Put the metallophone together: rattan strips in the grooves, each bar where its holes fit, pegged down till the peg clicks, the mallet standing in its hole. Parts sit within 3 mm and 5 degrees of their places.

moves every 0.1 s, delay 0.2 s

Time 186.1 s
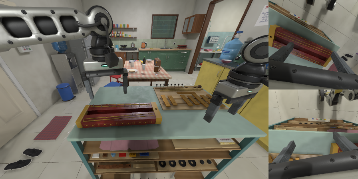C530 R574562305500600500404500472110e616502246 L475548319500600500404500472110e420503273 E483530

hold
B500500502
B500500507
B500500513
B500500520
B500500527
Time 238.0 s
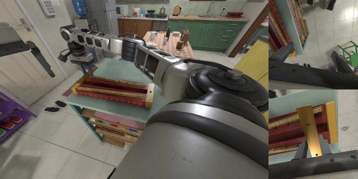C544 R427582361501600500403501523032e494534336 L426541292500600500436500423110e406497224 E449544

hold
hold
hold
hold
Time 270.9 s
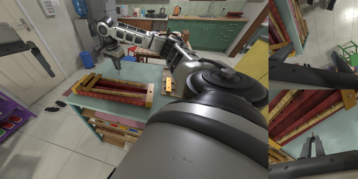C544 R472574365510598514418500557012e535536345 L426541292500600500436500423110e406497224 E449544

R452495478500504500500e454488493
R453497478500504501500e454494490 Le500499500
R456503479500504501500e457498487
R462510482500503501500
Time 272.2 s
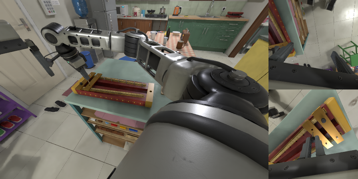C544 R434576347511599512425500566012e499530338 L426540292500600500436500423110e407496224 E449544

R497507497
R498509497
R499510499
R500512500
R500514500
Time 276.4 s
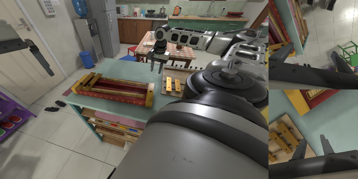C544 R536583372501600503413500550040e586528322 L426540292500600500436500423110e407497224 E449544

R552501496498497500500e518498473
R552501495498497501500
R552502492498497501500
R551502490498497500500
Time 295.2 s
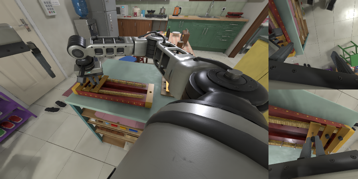C544 R445583344493596525404500473012e520535345 L426541292500600500436500423110e406497224 E449544

R501518500
R500513500
hold
hold
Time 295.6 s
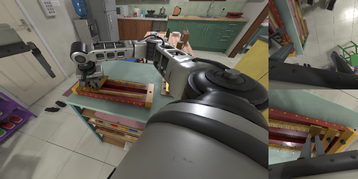C544 R445588344493596526404500473012e520537345 L426542292500600500436500423110e406497224 E449544

hold
R500502500
R500501500500500500511
hold
R500500500
hold
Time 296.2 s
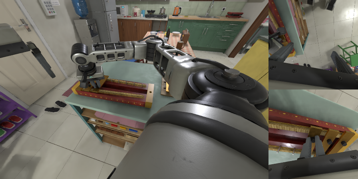C544 R445589344493596526404500473020e520537344 L426541292500600500436500423110e406497224 E449544

R500498500
R500491500
R503483500e502490501
R512478502499502500500e509486502
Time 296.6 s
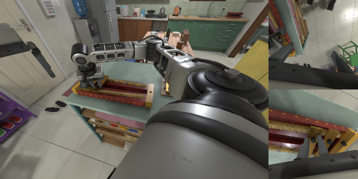C544 R445589344493596526404500473023e520537344 L426541292500600500436500423110e406497224 E449544

R523477504498504499517e520488503
R537487507497505499500
R548498509497506499500
R553503509496507499500
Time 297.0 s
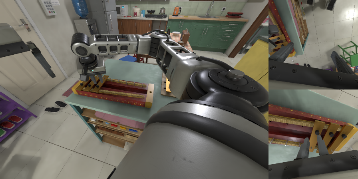C544 R451580345494597525403500476031e525532345 L426541292500600500436500423110e406497224 E449544

R553503509496508499500
R553504509496508499500
R553505509496507499500
R553504509496507499500
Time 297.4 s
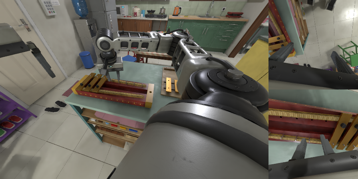C544 R473580349497598520401500486040e546532344 L426541292500600500436500423110e406497224 E449544

R553504509496507500500
R553504510497507500500
R553504509496508499500
R553504509496508499500
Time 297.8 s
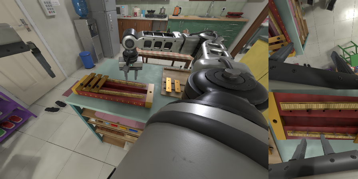C544 R497582352499599514400500497040e569531335 L426541292500600500436500423110e406497224 E449544

R552504509496507500500
R553504509496507500500e529496469
R553503510497507500500e526500469
R552504509497507500500
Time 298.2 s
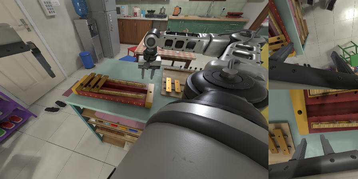C544 R521583356501600508400500509040e586528322 L426541292500600500436500423110e406497224 E449544

R552505509496508500500
R549510509496507500500
R541516507497506500500
R527518504499504500500
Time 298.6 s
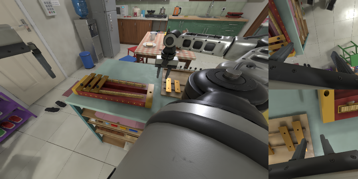C544 R544586360501600503402500520040e596528309 L426542292500600500436500423110e406497224 E449544

R512517502
R504510501
hold
hold
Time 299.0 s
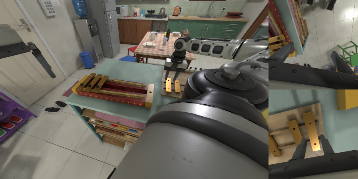C544 R557593362500600500403500526040e598527304 L426542292500600500436500423110e406497224 E449544

R500505500500501500500
R500512500
R500518501
R500521500
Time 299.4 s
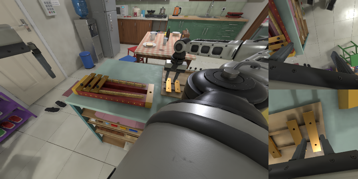C544 R557594363500600500404500526040e598527304 L426542292500600500436500423110e406497224 E449544

R500518500
R500512500e499503502
R500506500e499505502
hold
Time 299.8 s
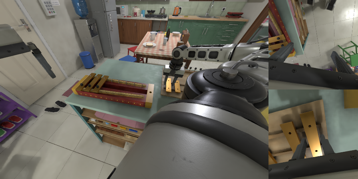C544 R557603363500600500404500527040e597527306 L426542292500600500436500423110e406497224 E449544

hold
R500500500500500500476
hold
hold
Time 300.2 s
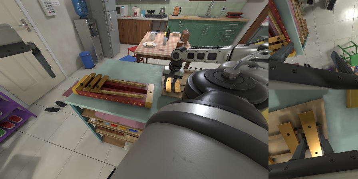C544 R557604363500600500404500527040e597528306 L426542292500600500436500423110e406497224 E449544

hold
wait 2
R500491500
R498481500
R490471499
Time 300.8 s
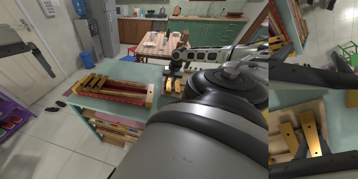C544 R557604363500600500404500527032e597528306 L426542292500600500436500423110e406497224 E449544

R480465497
R466471496
R454482494
R448489494500499500500
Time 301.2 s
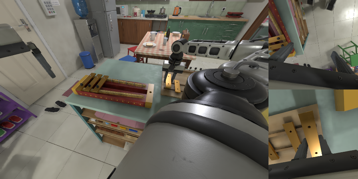C544 R552593362500600500404500527032e597527306 L426542292500600500436500423110e406497224 E449544

R447491494
R447492493
R446492493500499500500
R446492494
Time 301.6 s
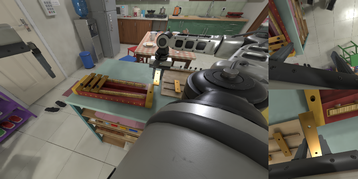C544 R531587360501600500403501526032e589528318 L426542292500600500436500423110e406497224 E449544

R447492494
R447492493500499501500
R447492493
R447492493500499500500e454501523
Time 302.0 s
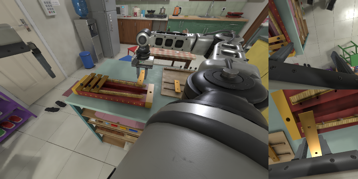C544 R507584357501600500403501525032e574531332 L426542292500600500436500423110e406497224 E449544

R447491494e452500519
R447492494e451500515
R448495493500499501500e451499511
R453503494
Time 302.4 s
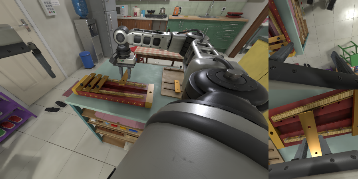C544 R483580354501600500403501524032e553532342 L426542292500600500436500423110e406497224 E449544

R461512495
R476517497
R490516499
R499510500500499500500
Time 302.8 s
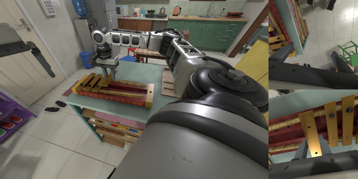C544 R462582351501600500403501523032e534532346 L426541292500600500436500423110e406497224 E449544

hold
hold
hold
hold
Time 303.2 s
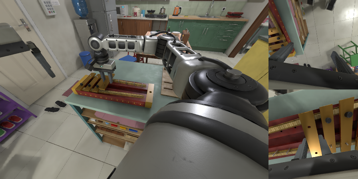C544 R460586351501600500403501522032e531534345 L426541292500600500436500423110e406497224 E449544

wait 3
R501503500
R501507500
R500510500
R500510500
R500509499
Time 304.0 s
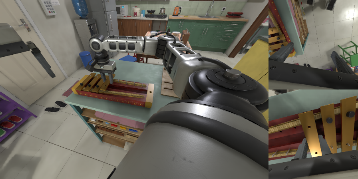C544 R460588351501600500403501522032e532535345 L426541292500600500436500423110e406497224 E449544

R500507500501500500510
R500504500501500500507
hold
hold
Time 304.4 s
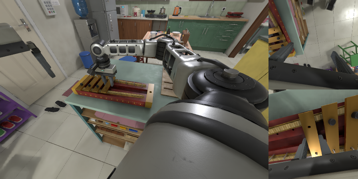C544 R460593351501600500403501522033e532537345 L426541292500600500436500423110e406497224 E449544

R500500500
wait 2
R500492500
R502484501
R509479504
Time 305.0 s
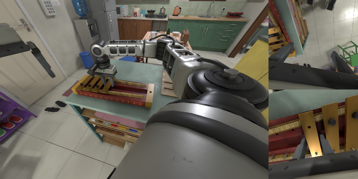C544 R460593351501600501403501522039e532537345 L426541292500600500436500423110e406497224 E449544

R519479508501500500486
R531486513502501500500
R541495518
R547499520502500499500
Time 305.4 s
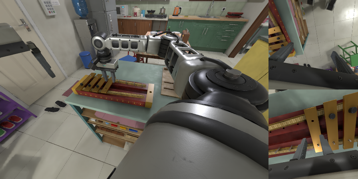C544 R464585353501600502403500522025e536534345 L426541292500600500436500423110e406497224 E449544

R548499521503500499500
R548499521503501499500
R548499521502501499500
R548499521502501499500
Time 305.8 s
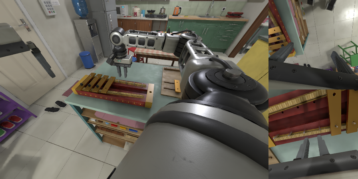C544 R484583361501600505403500523025e554533342 L426541292500600500436500423110e406497224 E449544

R548499521503501499500
R548499520503500499500
R547499520503500499500
R548499521503501499500
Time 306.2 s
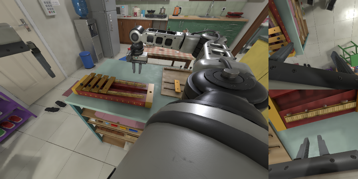C544 R506582371502600509403500524025e570531335 L426541292500600500436500423110e406497224 E449544

R548499521502501499500
R548498521502501499500e519499484
R547499521503500499500e517501486
R548499521503500499500
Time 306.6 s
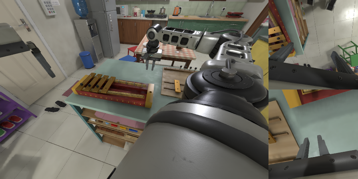C544 R527582380503599513403500525025e581529327 L426541292500600500436500423110e406497224 E449544

R548499521503501499500
R548499520503501499500
R548498520503501499500
R548498521503501499500
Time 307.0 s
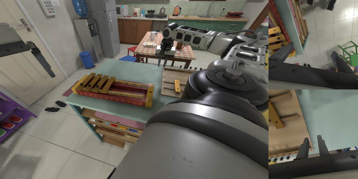C544 R548581389504599517403500526025e587529321 L426541292500600500436500423110e406497224 E449544

R547499521503500499500
R548499521503500499500
R547500521503501499500
R544503519503501499500
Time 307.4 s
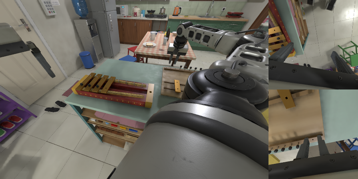C544 R570581398505598521404500526025e589528318 L426541292500600500436500423110e406497224 E449544

R539507517
R526511512502500499500
R512513506
R504508502
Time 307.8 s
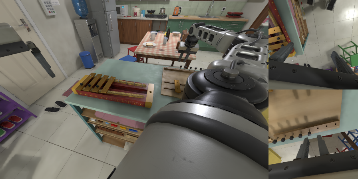C544 R590582406506597524404499527025e586529321 L426541292500600500436500423110e406497224 E449544

hold
hold
hold
hold
R499501500
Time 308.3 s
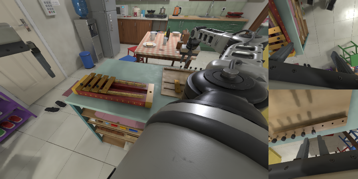C544 R593586408507597525404500527025e585529322 L426541292500600500436500423110e406497224 E449544

R499501501
hold
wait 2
R499508500
R498516500
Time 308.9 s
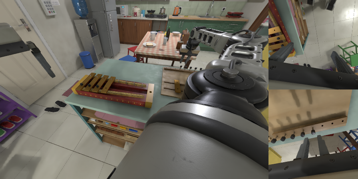C544 R593586408507597525404500527025e585529322 L426541292500600500436500423110e406497224 E449544

R499519500
R500516500
R500509500
hold
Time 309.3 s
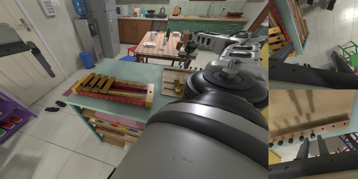C544 R592591408507597525404500527025e585529323 L426541292500600500436500423110e406497224 E449544

hold
R500500500500500500475
hold
hold
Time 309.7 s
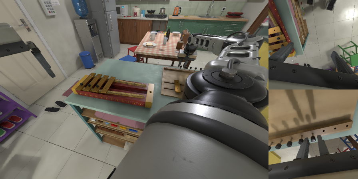C544 R592594408507597525404500527025e584530323 L426541292500600500436500423110e406497224 E449544

hold
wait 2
R500491500
R499482499
R492476496500499500500e507500494
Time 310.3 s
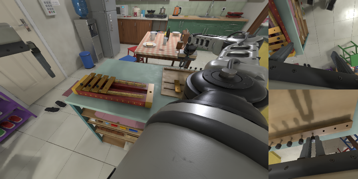C544 R592593408507597525404500527012e584530323 L426541292500600500436500423110e406497224 E449544

R482474491500498500500e510501490
R469481485500497500500
R458490479500495500500
R452494477499494500500
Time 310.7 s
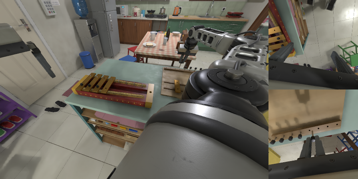C544 R587583405507596526403500525012e587530320 L426542292500600500436500423110e406497224 E449544

R451495476499494500500
R450496476500494501500
R450496476500494501500
R451496475499495500500
